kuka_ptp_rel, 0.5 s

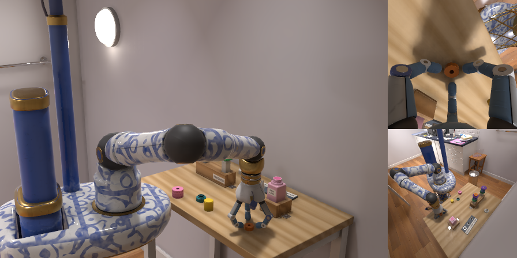R joints 78 69 78 119 -76 70 -90, 428 -147 13, 1 1 -100, -60 80 0, 44, tips 0 -31 133, 25 15 133, -26 14 133. Torso joints 514. Base. Camera -187 -1230 725, 35 88 -31, 93 -37 0

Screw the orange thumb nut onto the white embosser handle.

PTP_REL {A1 -0.44, A2 1.42, A3 -1.20, A4 0.07, A5 -1.91, A6 -0.42, A7 0.74}
GRIP(41.7)
SET_thumb({thumb_x 0.0, thumb_y 1.6, thumb_z 0.0})
SET_index({index_x -0.5, index_y -0.6, index_z -0.4})
SET_middle({middle_x 0.5, middle_y -0.2, middle_z 0.3})
